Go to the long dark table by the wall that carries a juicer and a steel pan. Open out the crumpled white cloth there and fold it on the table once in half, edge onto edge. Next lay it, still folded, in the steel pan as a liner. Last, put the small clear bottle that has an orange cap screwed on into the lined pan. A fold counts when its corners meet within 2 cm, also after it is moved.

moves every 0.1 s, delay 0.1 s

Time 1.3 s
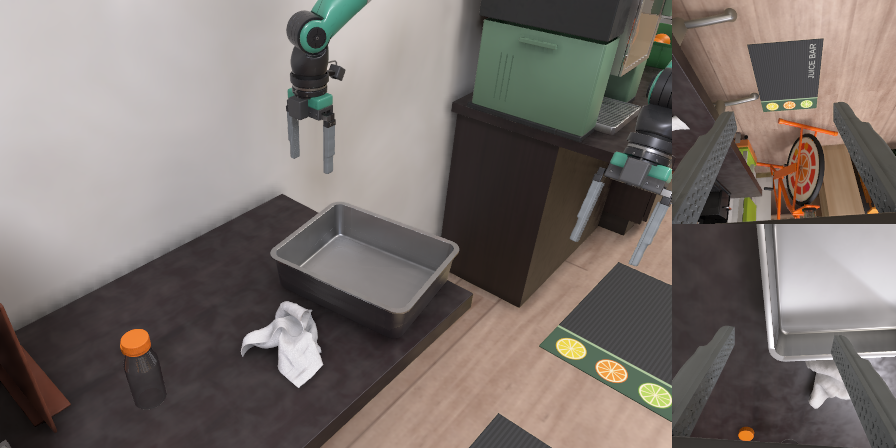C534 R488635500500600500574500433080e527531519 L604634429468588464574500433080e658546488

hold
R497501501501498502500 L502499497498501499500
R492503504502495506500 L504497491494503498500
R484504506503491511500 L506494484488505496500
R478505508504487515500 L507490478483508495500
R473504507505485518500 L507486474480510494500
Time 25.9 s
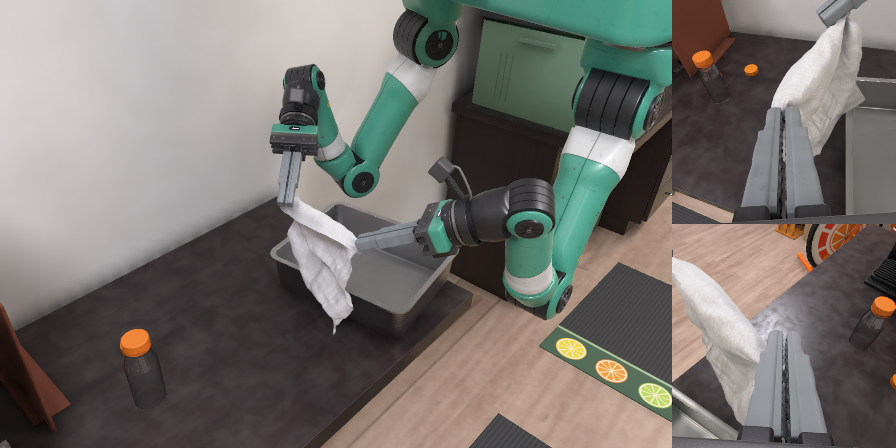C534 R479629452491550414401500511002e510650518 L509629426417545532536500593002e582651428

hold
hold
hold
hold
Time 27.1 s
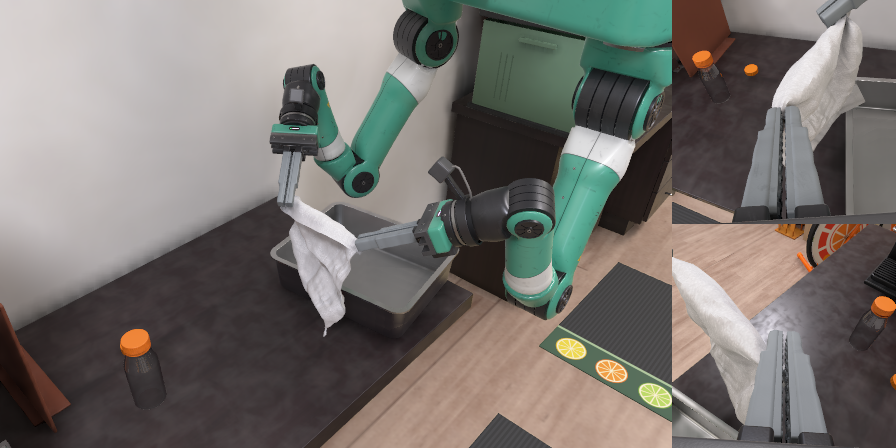C534 R479629452491550414401500511002e510650518 L509629426417546532536500593002e582651428

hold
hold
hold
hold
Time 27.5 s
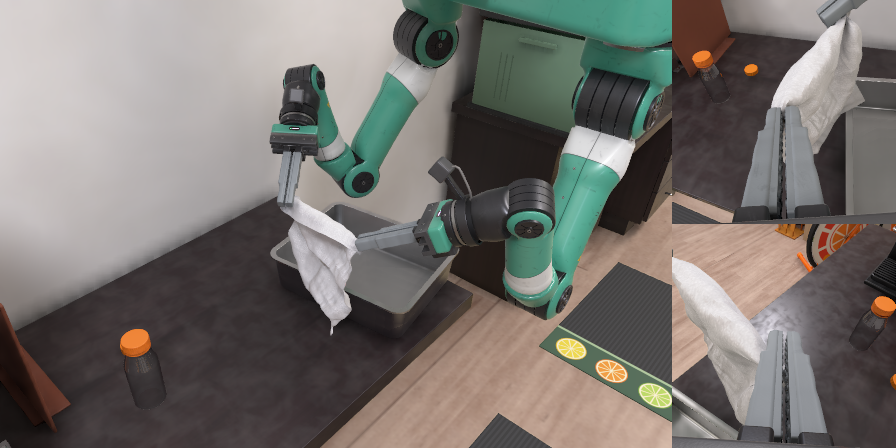C534 R479629452491550414401500511002e510650518 L509629426417546532536500593002e582651428

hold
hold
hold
R499500500500499500500 L500500500500501500500
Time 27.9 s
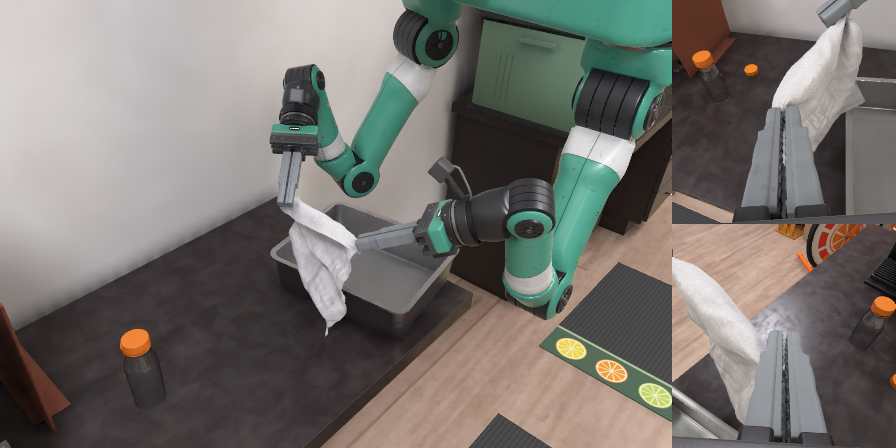C534 R479629452491550414401500511002e510650518 L509629426417546532536500593002e582651428

R499497499499496500500 L499497499500502501500
R498494498498492500500 L499494498501504501500
R497490497496485500500 L498490497501507502500
R496487497495480499500 L497488496501509502500
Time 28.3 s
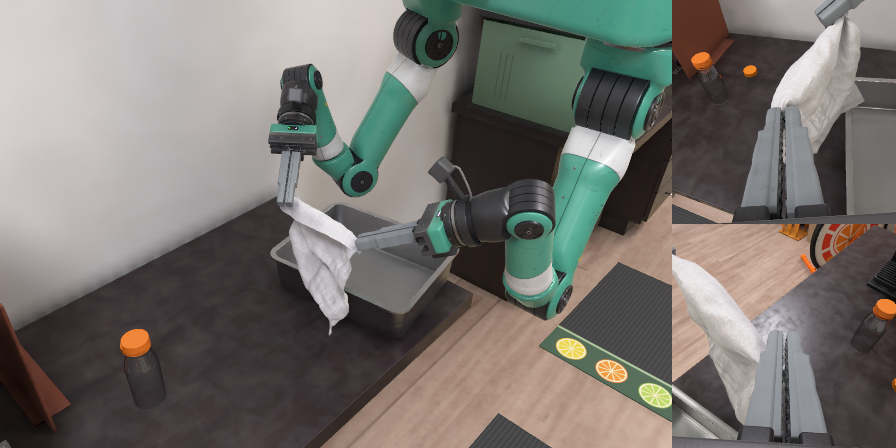C534 R479628452495549413400500506002e507648518 L509628426417545534538500593002e581650426

R496485497494476499500 L496486496501511502500
R496484497494476499500 L496485495501511503500
R496486497494478499500 L497486496501510503500
R497489498495483500500 L498488496501508502500
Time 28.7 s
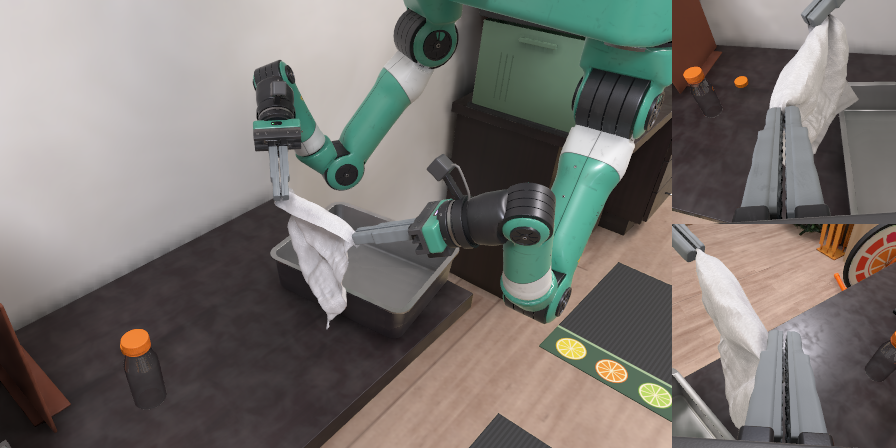C534 R478623451517544412402501482002e499643518 L508624425421542543548500588002e578647421

R498493499497489500500 L499492498501505501500
R499496500498494500500
hold
hold
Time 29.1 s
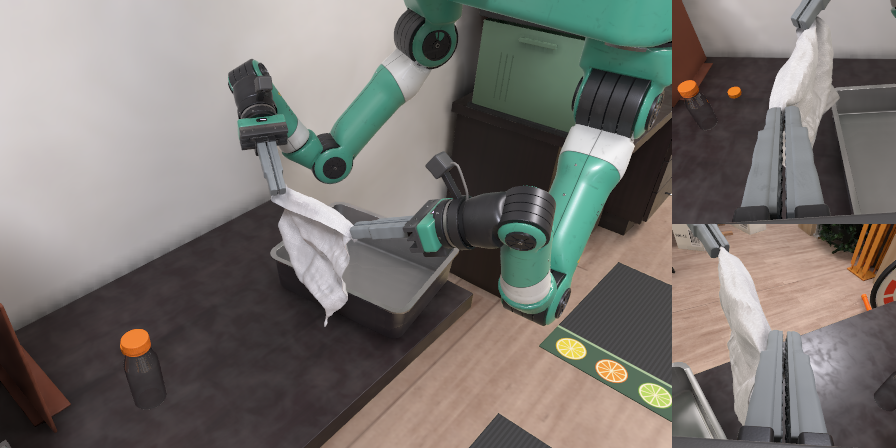C534 R477621451528541413405500470002e496640517 L508621424423541548553500585002e577645418

hold
hold
hold
hold
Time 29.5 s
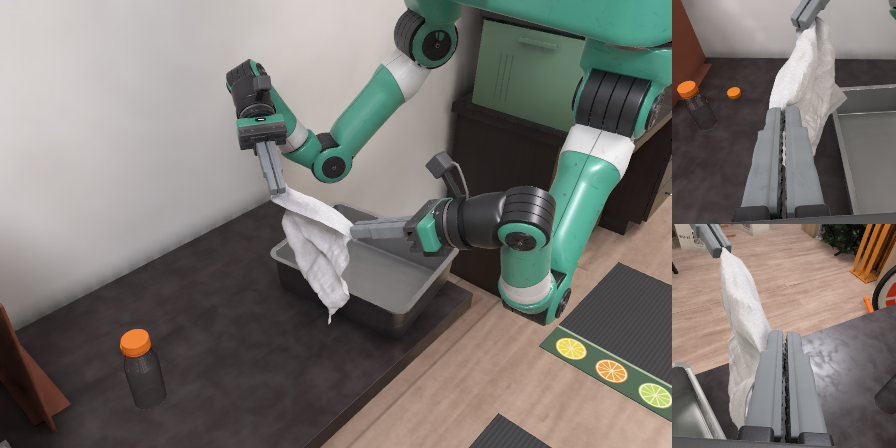C534 R477621451528540413405500469002e496640517 L508621424423541548553500585002e577645418

hold
hold
hold
hold
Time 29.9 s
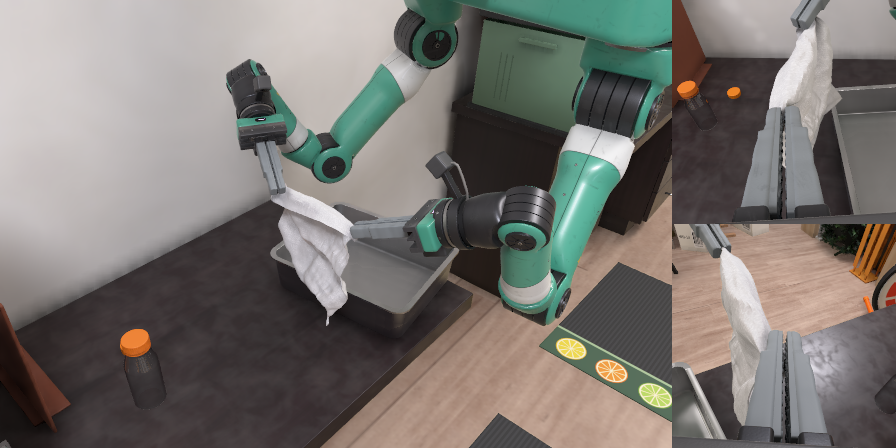C534 R477621451528540413405500469002e496640517 L508621424423541548553500585002e577645418

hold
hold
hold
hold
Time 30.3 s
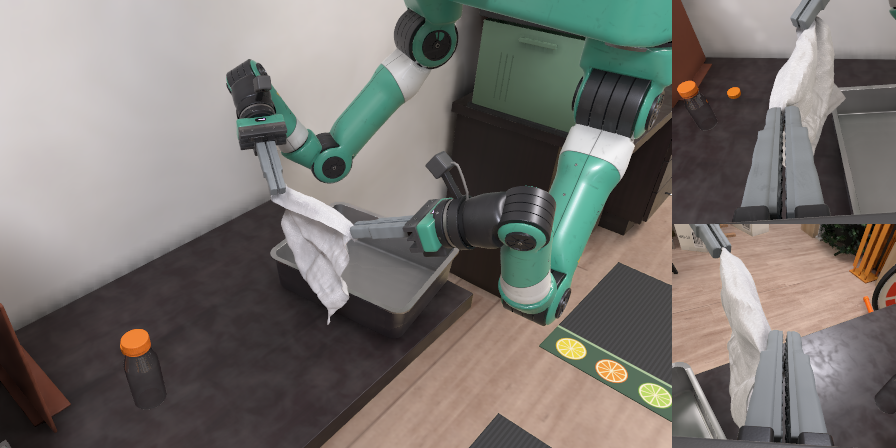C534 R477621451528540413405500469002e496640517 L508621424423541548553500585002e577645418

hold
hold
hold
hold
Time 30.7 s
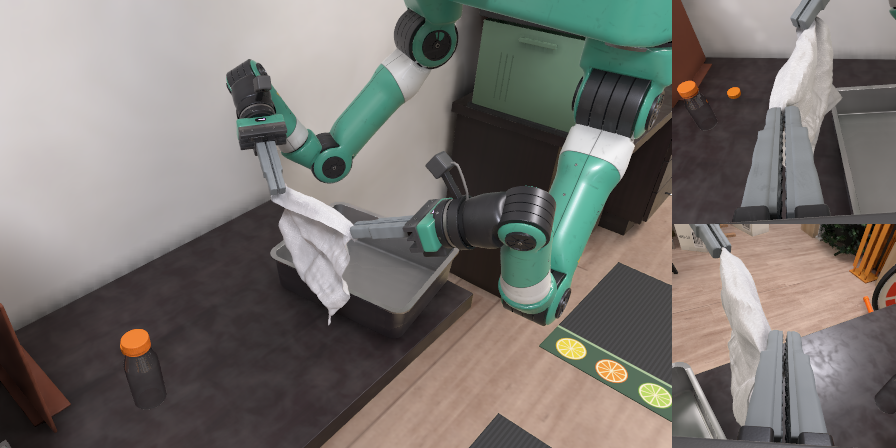C534 R477621451528540413405500469002e496640517 L508621424423541548553500585002e577645418

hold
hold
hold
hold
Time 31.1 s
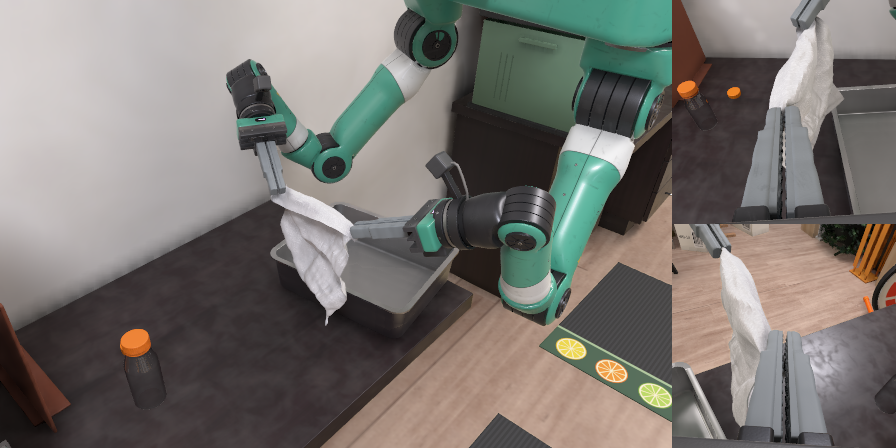C534 R477621451528540413405500469002e496640517 L508621424423541548553500585002e577645418

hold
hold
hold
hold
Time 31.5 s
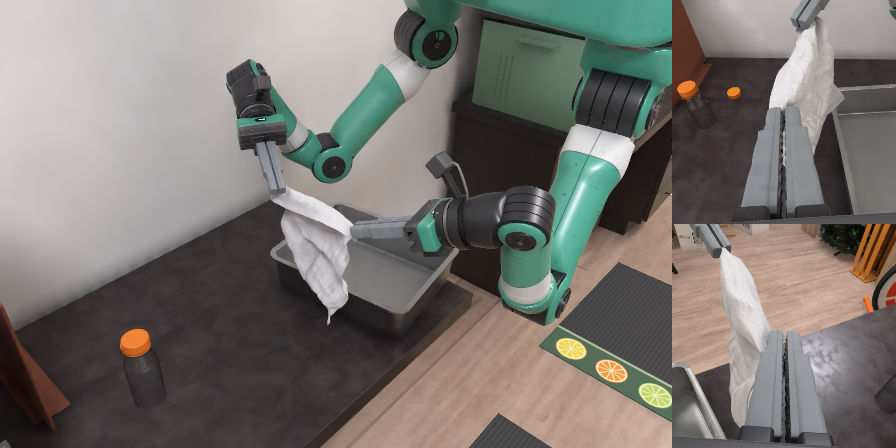C534 R477621451528540413405500469002e496640517 L508621424423541548553500585002e577645418

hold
R501507501501500500500 L502502502
R503515502502500501500 L504505504499500499500
R505527503503500501500 L508510507499500498500
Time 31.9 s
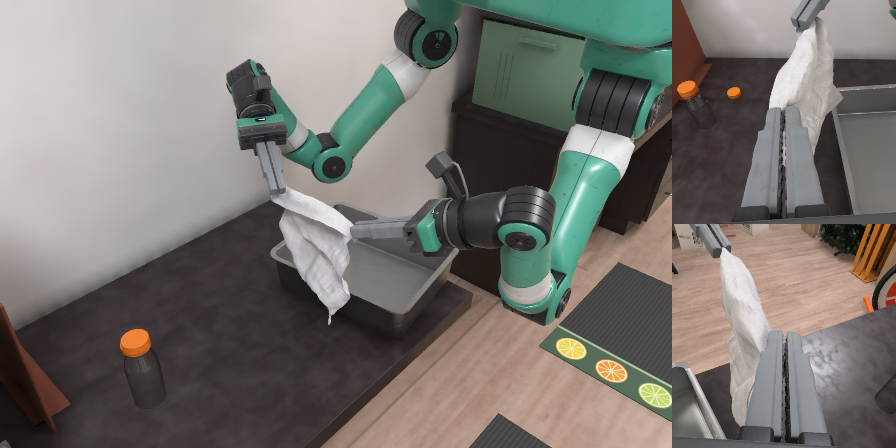C534 R477622451528541413405500469002e497641517 L508621424423541548553500585002e577645419

R507535504504500501500 L510513509498500497500
R507536504504500501500 L510513510498500497500
R506531504 L508511509498501497500
R504521503502500501500
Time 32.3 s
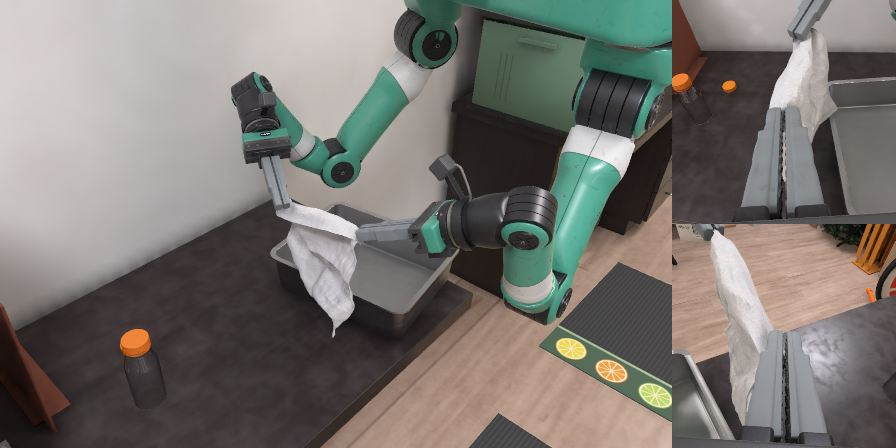C534 R479630452528544414405501469002e501645518 L510624426423543547553500585002e579647421

hold
L501501501
hold
hold
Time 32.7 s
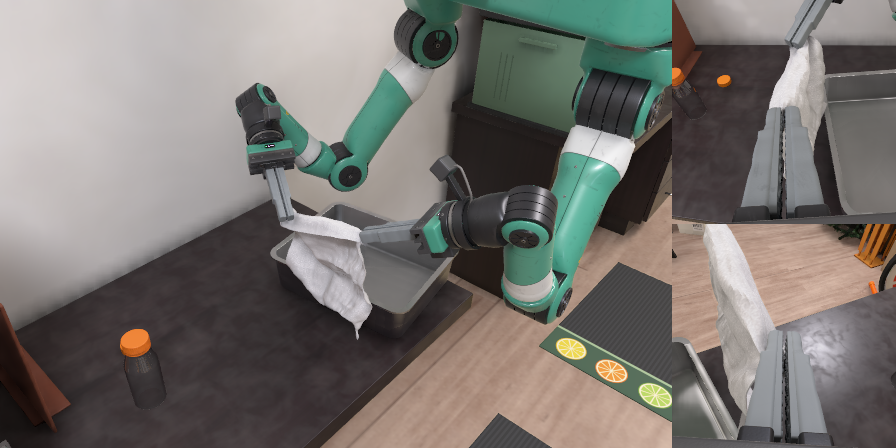C534 R480636452527545415405500470002e504647519 L511626428425545548553500585002e579648422

hold
hold
hold
hold
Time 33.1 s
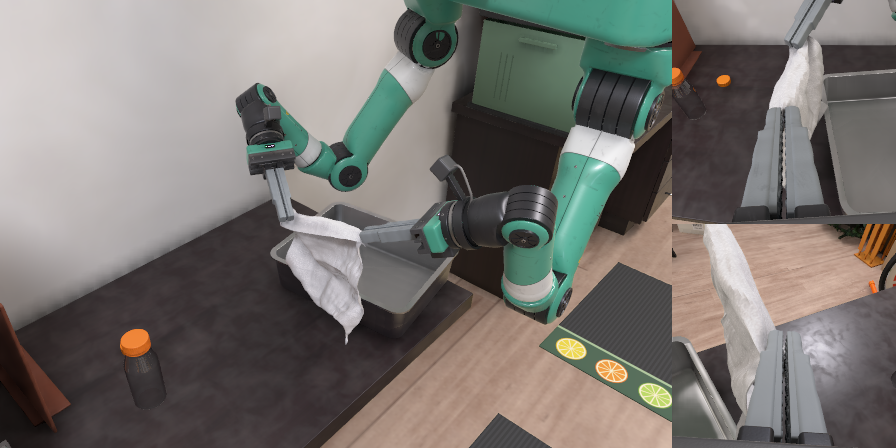C534 R480636452527545415405500469002e504647519 L511626428425545548553500585002e579648422

hold
hold
R500507501500503500500 L503508505501499501500
R500515503501506500500 L506517511501498502500
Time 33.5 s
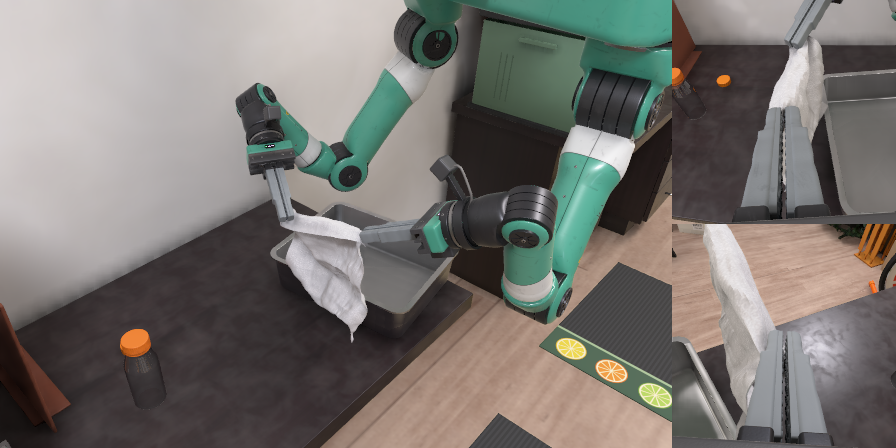C534 R480636452527545415405500470002e504647519 L511626428425545548553500585002e579648422

R501527505503510501500 L510530520501497501500
R501535507505514501500 L513540525500496499500
R498540504510516502500 L509544522498495495500
R494539499514516502500 L502544513495494491500
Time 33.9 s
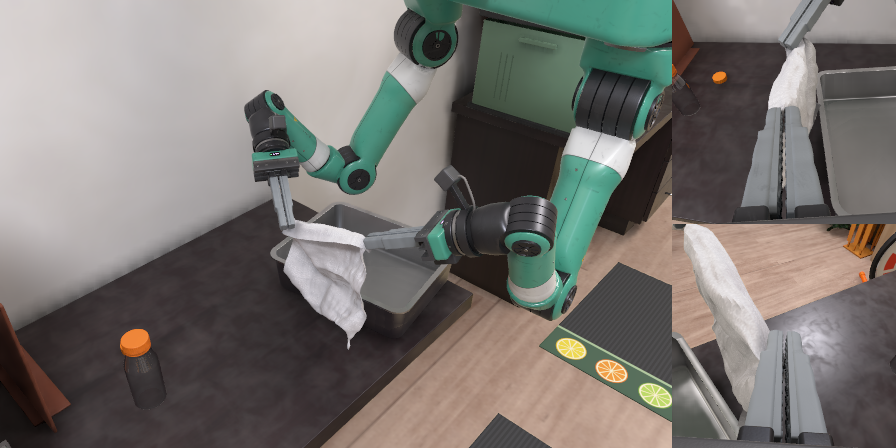C534 R480643454518548414402500480002e513652522 L514635433423544545551500586002e588654434

R486534491517513502500 L489538495494491489500
R478528483518510502500 L476531478494489488500
R473525478518506502500 L468527466494488487500
R472523475517504502500 L464526461493489486500
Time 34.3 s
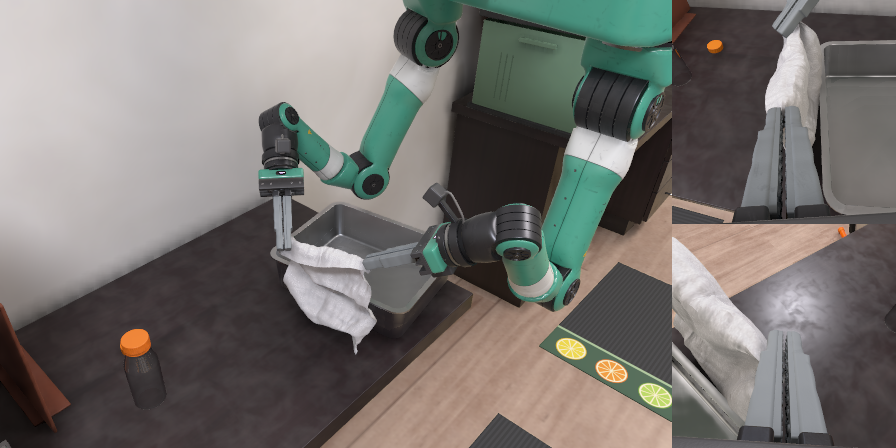C534 R476654451506562422400501493002e513651518 L511647432425555536543499590002e587655437

R473526474516504501500 L464529460493491484500
R474528474514505501500 L465533461493492483500
R474531474513506501500 L465537461493492482500
R475532473511507501500 L466538462494492483500
